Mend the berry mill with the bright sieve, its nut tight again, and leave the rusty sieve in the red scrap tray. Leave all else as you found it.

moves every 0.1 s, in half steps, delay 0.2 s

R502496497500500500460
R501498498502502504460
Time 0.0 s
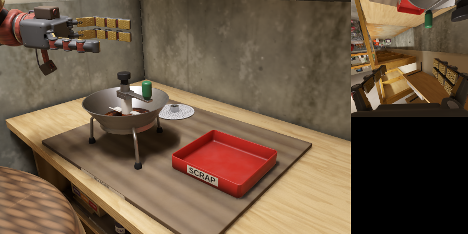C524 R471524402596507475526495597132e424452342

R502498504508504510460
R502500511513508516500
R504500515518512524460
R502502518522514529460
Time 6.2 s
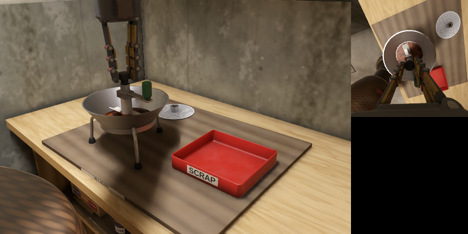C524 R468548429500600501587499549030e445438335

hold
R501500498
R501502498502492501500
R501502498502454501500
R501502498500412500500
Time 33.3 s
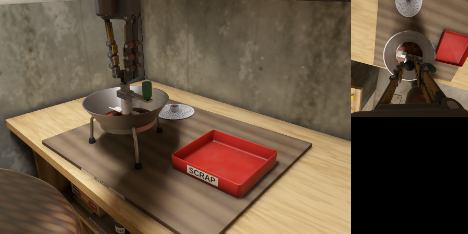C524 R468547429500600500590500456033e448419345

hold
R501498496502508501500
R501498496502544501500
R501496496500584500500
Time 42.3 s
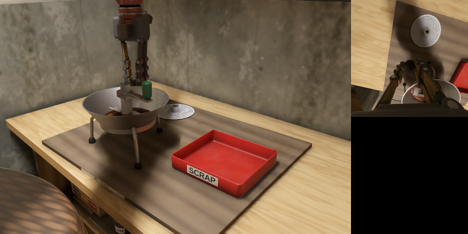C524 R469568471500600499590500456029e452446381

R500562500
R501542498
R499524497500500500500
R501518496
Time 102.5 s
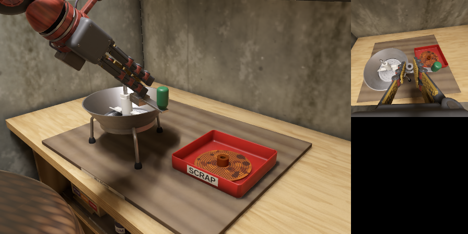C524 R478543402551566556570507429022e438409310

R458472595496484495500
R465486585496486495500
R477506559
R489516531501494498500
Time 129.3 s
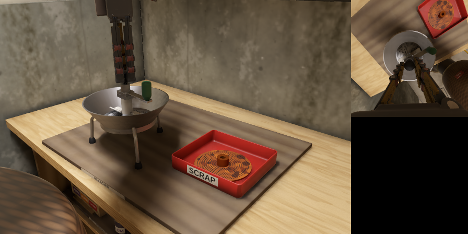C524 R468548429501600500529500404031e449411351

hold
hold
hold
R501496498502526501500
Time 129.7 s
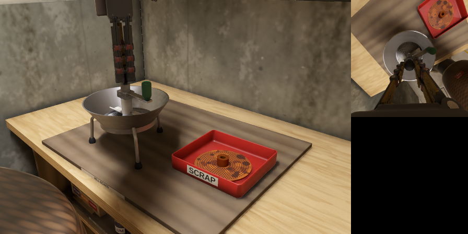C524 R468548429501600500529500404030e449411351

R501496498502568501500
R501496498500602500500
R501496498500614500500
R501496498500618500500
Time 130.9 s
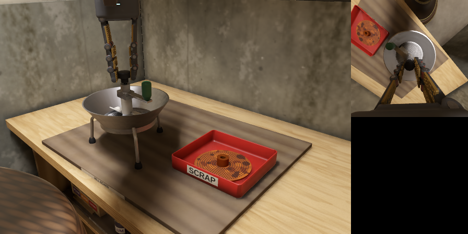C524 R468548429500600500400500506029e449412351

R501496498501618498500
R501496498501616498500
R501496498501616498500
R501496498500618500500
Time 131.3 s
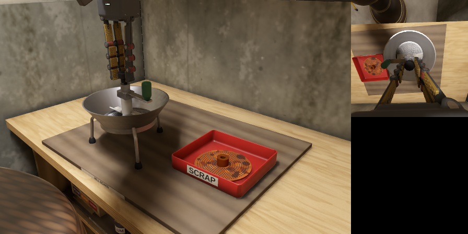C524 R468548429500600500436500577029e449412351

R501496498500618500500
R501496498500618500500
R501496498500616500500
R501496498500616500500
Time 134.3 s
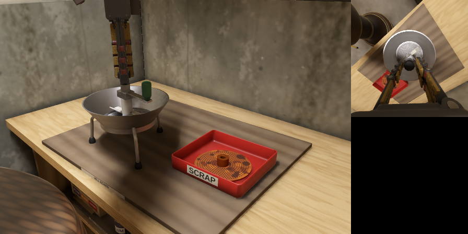C524 R468548429501600500475500597040e449412350

R501496498500384500500
R499496497499384502500
R501496498500382500500
R502498497500382500500
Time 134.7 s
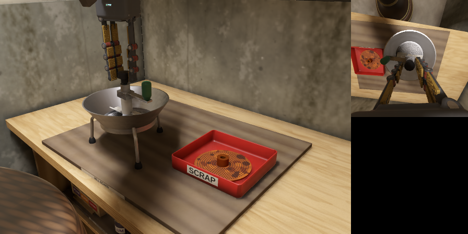C524 R468548429501600501412500548040e449412350

R501498496500382500500
R499496497500384500500
R501496498500384500500
R501496498500382500500
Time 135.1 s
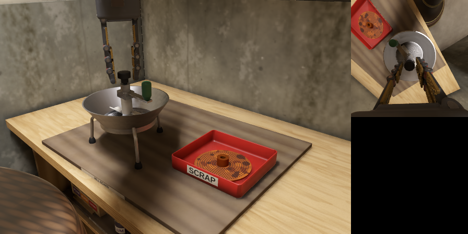C524 R468548429500600500405500468040e449412350

R502496497500382500500
R502496497500382500500
R502496497500384500500
R499498497500384500500
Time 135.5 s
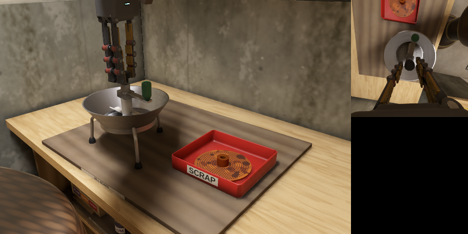C524 R468548429500600500458501409040e449412350

R499498497500408500500
R499496497500450500500
hold
R502496497
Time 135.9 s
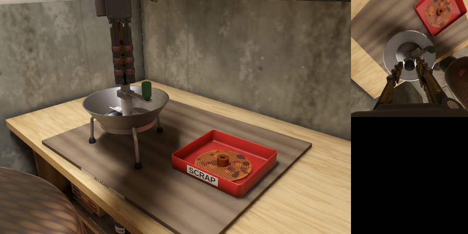C524 R468548429501600500523500403040e449412350

R502498497500500500478
hold
hold
hold
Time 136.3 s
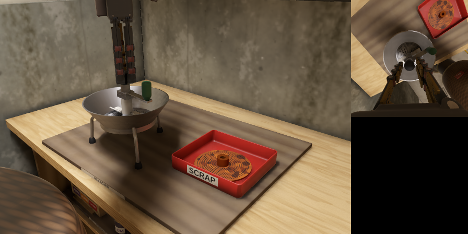C524 R468548429501600500529500404040e449412350

hold
hold
hold
hold
hold
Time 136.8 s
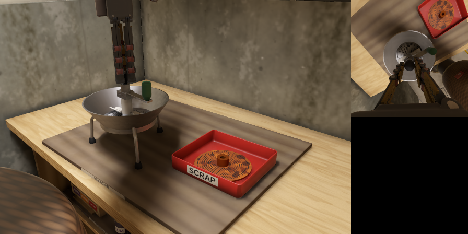C524 R468548429501600500529500404031e449412350

hold
hold
hold
R501496498502524501500
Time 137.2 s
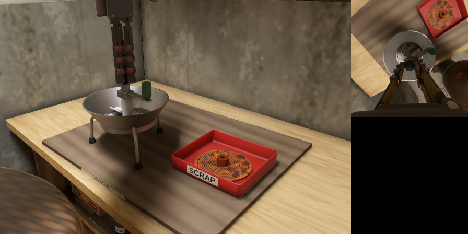C524 R468548429501600500529500404030e449412350

R501496498502568501500
R501496498500604500500
R501496498500616500500
R501496498502616501500
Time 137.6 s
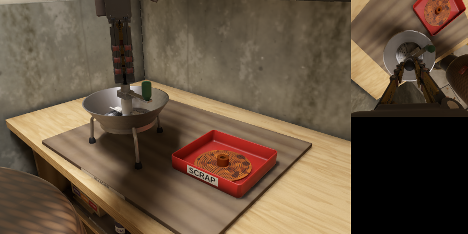C524 R468548429500600500510500401029e449412350

R501496498503616499500
R501496498501618498500
R501496498500618500500
R501496498501618498500
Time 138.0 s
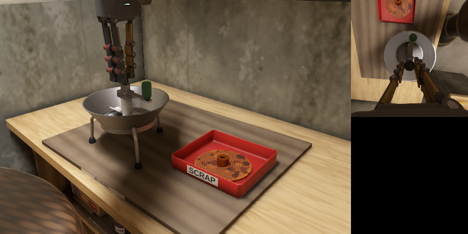C524 R468548429500600500435500424029e449412350

R501496498501616498500
R501496498501616498500
R501496498501618498500
R501496498501618498500
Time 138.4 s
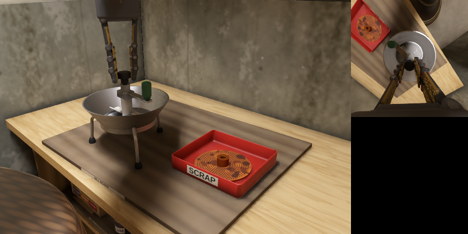C524 R468548429500600500400500495029e449412350

R501496498501618498500
R501496498501616498500
R501496498501616498500
R501496498500618500500
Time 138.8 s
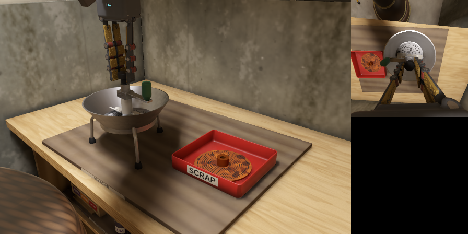C524 R468548429500600500428499570029e449412350

R501496498500618500500
R501496498500618500500
R501496498498616499500
R501496498498618499500
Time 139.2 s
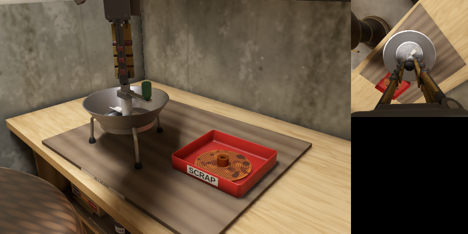C524 R468548429500600501501499600029e449412350

R501496498500618500500
R501496498500618500500
R501496498500616500500
R501496498500592500500
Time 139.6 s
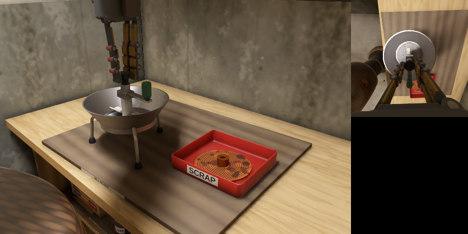C524 R468548429500600501574499567029e449413350

R501496498500550500500
hold
hold
hold
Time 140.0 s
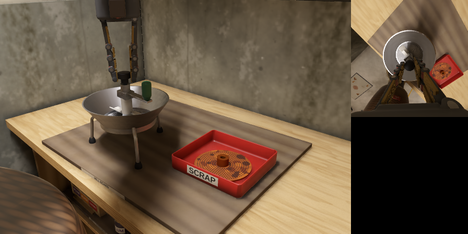C524 R468548429500600500599500512029e449413350

R501496498500500500511
hold
hold
hold
R501498496
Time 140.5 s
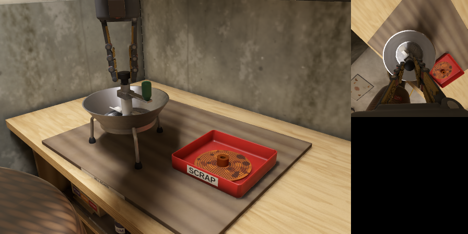C524 R468548429500600500599500511031e449413350

hold
R501496496500476500500
R502496497500432500500
R502496497500398500500
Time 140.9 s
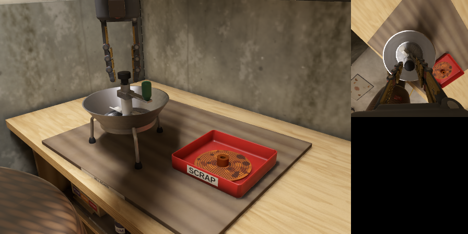C524 R468548429500600500599500512041e449413350

R502498497500386500500
R499496497500384500500
R499496497500384500500
R501496498499384502500
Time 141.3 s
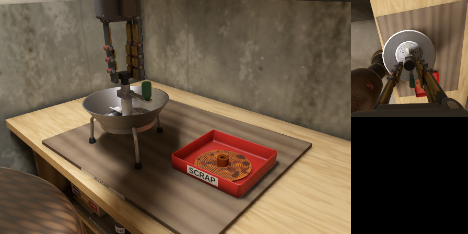C524 R468548429501600500569499572041e449413350

R502498497499384502500
R502498497500384500500
R501496496500386500500
R501496496500386500500
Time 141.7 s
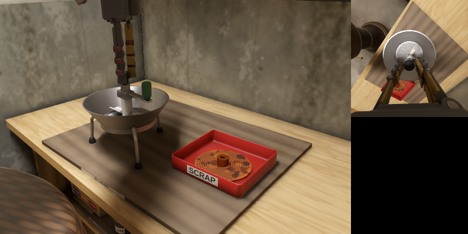C524 R468548429500600500495500600041e449413350

R501496498500384500500
R501496498500384500500
R501496498500384500500
R502496497499384502500
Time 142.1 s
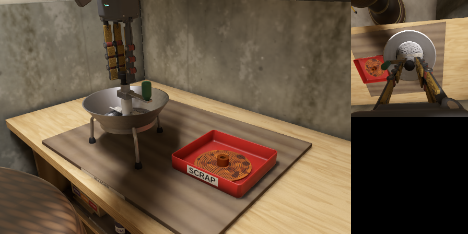C524 R468548429501600501425500566041e449413350

R502498497499384502500
R501496498500384500500
R499496497500384500500
R501496496500384500500
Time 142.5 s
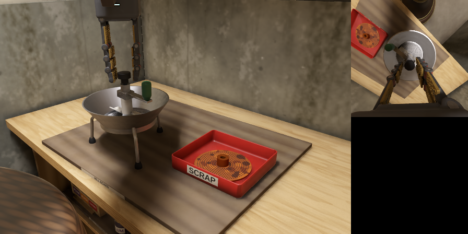C524 R468548429500600500400500492041e449413350

R501498496500384500500
R502498497500384500500
R501496498500384500500
R501496498500386500500
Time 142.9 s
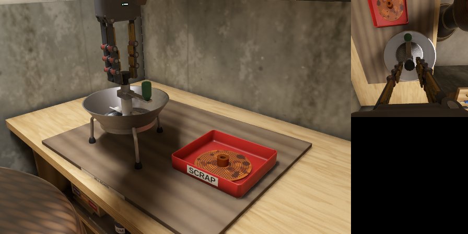C524 R468548429500600500437500422041e449413350

R499496497500386500500
R501496496500384500500
R501496496500384500500
R502498497500408500500
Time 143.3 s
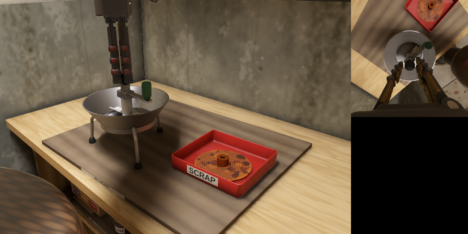C524 R468548429501600500512500401041e449413350

R501498498500450500500
hold
hold
R501496496502502501478
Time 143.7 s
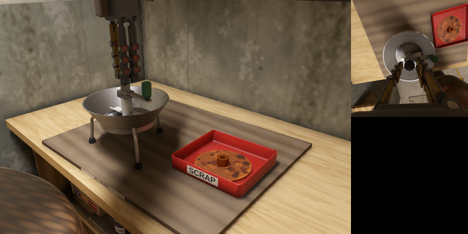C524 R468548429501600500560500420041e449413350

hold
hold
hold
hold
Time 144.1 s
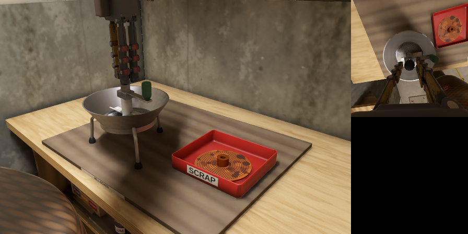C524 R468548429500600501560500420041e449413349

hold
hold
hold
hold
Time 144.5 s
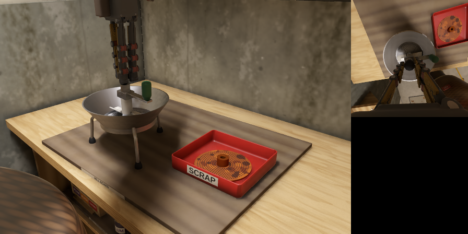C524 R468548429500600501560500420030e449413349

hold
R501496498500524500500
R501496498500566500500
R501496498500602500500
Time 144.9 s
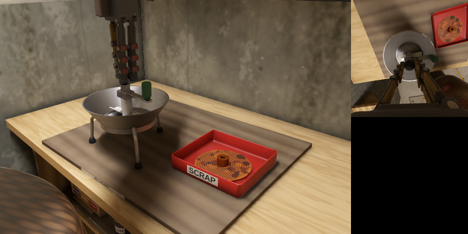C524 R468548429500600501559500419030e449413349

R501496498500616500500
R501496498500618500500
R502496497500616500500
R502496497500616500500
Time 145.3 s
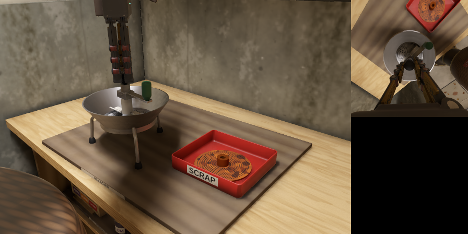C524 R468548429501600501494501400029e449413350

R502496497500618500500
R502496497500618500500
R502496497502618501500
R502496497502616501500
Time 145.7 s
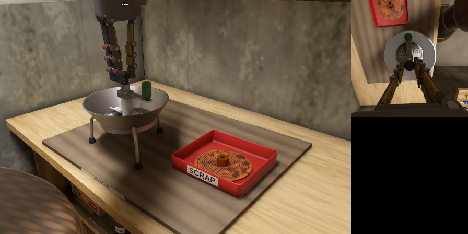C524 R468548429501600500423501436029e449413350

R501496498500616500500
R501498498500618500500
R499500497500618500500
R499502497500618500500
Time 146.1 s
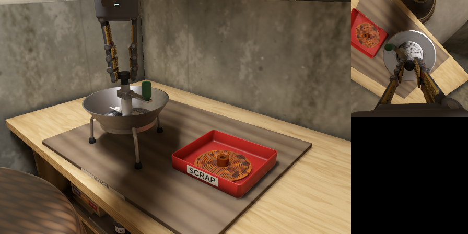C524 R468548429500600500401500511029e449413350

R501502498500616500500
R501504498501618498500
R501504498501618498500
R501504498501618498500
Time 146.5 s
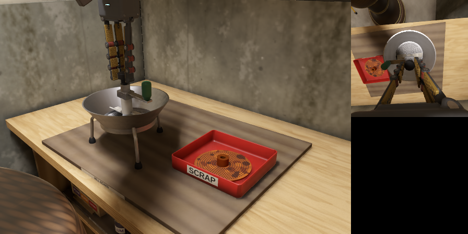C524 R468548429500600500440500580029e449413350

R501504498500616500500
R501504498500616500500
R501504498500618500500
R501504498501618498500
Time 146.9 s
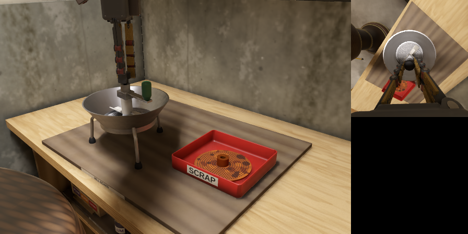C524 R468548429500600500517500599029e449413350

R501504498501618498500
R501504498500594500500
R501504498500550500500
R501504496500518500500
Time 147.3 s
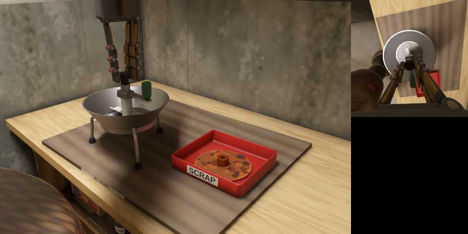C524 R468548429500600501582499557030e449413350

hold
hold
R501504496500504500516
hold
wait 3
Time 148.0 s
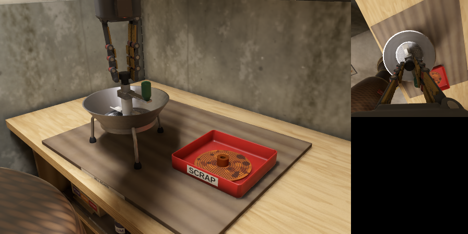C524 R468548429500600500589499546030e449413350

hold
R501494496
hold
R502492497
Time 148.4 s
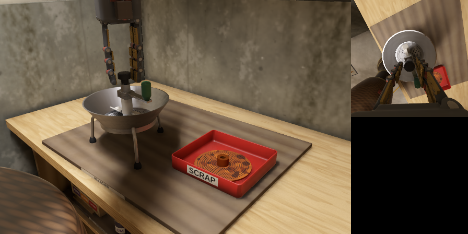C524 R468550429500600500589500545046e449414350

R501478498
R501456496500500500524
R497428486
R496412471
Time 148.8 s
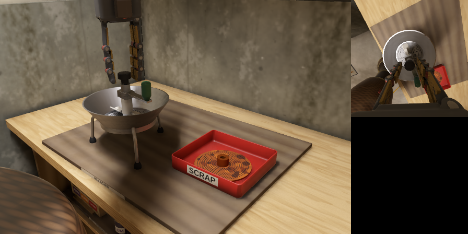C524 R468548429500600500589499545046e449413349

R491416453
R489432445
R490456450
R493472467
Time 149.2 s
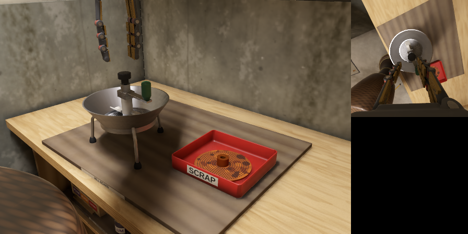C524 R467533424501600501590499545054e446406338

R497486483
R500494493
hold
hold
